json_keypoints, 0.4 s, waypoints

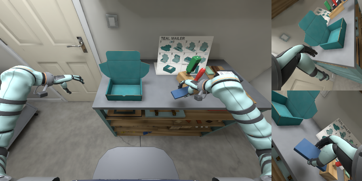R 438 -268 138, 10 7 -99, 96 27 11, 43, tips 12 11 105, 17 67 105, 3 67 105. L 459 344 152, 13 -11 -98, -76 63 -17, 73, tips 13 3 104, 17 -81 105, 3 -82 105. Base. Head 0 46. Camera 117 1 544, 63 0 -78, 0 -100 0
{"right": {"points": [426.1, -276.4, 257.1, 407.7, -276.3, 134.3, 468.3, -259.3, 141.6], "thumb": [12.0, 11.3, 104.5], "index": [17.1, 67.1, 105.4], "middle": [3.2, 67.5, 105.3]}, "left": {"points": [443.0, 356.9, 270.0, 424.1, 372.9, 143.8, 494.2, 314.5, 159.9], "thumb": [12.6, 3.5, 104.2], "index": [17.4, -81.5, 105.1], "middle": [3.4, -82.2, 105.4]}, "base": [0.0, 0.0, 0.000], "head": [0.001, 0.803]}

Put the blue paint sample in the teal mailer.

{"right": {"points": [474.5, -127.8, 246.6, 456.7, -115.7, 126.1, 504.9, -108.7, 129.5], "thumb": [16.3, 52.3, 89.5], "index": [16.8, 39.1, 97.4], "middle": [4.2, 50.5, 100.9]}, "left": {"points": [442.4, 357.1, 270.2, 423.6, 373.2, 143.9, 493.8, 314.7, 160.1], "thumb": [12.7, 3.5, 104.3], "index": [17.2, -81.8, 105.1], "middle": [3.8, -82.8, 105.1]}, "base": [0.1, -0.1, 0.000], "head": [0.003, 0.803]}
